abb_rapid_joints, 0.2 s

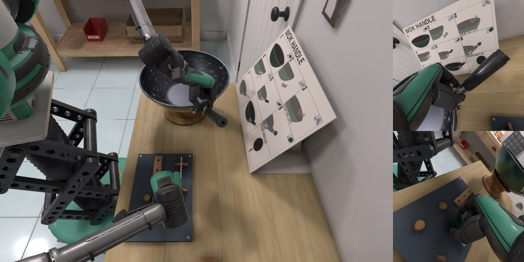R joints -6 79 -16 105 112 -62 -90, 324 -329 21, 1 0 -100, -3 100 0, 16, tips 15 26 124, 15 69 125, 7 43 74, -10 40 66, -21 39 59. L joints 105 -1 -114 86 61 -62 112, 499 -155 154, 3 -21 -98, -99 -11 -1, 0, tips 16 -36 123, 16 -54 125, 7 -45 63, -11 -43 56, -22 -42 51. Torso joints 303. Base. Camera 341 -603 646, 17 60 -78, 96 -29 -1
T_ROB_R: MoveAbsJ [-6.4,79.2,-15.8,105.2,112.0,-61.7,-90.5], vmax, fine, tool0;
T_ROB_R: g_MoveTo 15.5;
T_ROB_R: Set_thumb [15.1,25.5,124.2];
T_ROB_R: Set_index [15.4,68.6,125.3];
T_ROB_R: Set_middle [6.6,43.5,74.4];
T_ROB_R: Set_ring [-10.2,39.8,66.2];
T_ROB_R: Set_little [-21.0,38.8,59.3];
T_ROB_L: MoveAbsJ [105.5,-1.1,-113.9,86.3,61.2,-61.8,111.6], vmax, fine, tool0;
T_ROB_L: g_MoveTo 0.0;
T_ROB_L: Set_thumb [15.9,-35.7,123.3];
T_ROB_L: Set_index [16.3,-54.5,124.8];
T_ROB_L: Set_middle [6.5,-45.3,62.8];
T_ROB_L: Set_ring [-10.5,-43.2,55.6];
T_ROB_L: Set_little [-21.8,-41.5,51.1];
Set_torso [302.7];
Set_base [0.0,0.0,0.0];

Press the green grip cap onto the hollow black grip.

T_ROB_R: MoveAbsJ [-6.4,79.2,-15.8,105.3,112.0,-61.7,-90.4], vmax, fine, tool0;
T_ROB_R: g_MoveTo 0.0;
T_ROB_R: Set_thumb [15.6,33.0,122.7];
T_ROB_R: Set_index [15.9,61.1,123.8];
T_ROB_R: Set_middle [6.6,43.5,72.4];
T_ROB_R: Set_ring [-10.2,40.3,64.2];
T_ROB_R: Set_little [-20.8,38.9,58.4];
T_ROB_L: MoveAbsJ [105.5,-0.8,-113.7,86.3,61.6,-61.6,111.1], vmax, fine, tool0;
T_ROB_L: Set_thumb [18.8,-69.5,106.0];
T_ROB_L: Set_index [23.3,-23.6,106.8];
T_ROB_L: Set_middle [6.5,-45.2,62.6];
T_ROB_L: Set_ring [-10.3,-42.7,55.6];
T_ROB_L: Set_little [-21.3,-41.5,51.1];
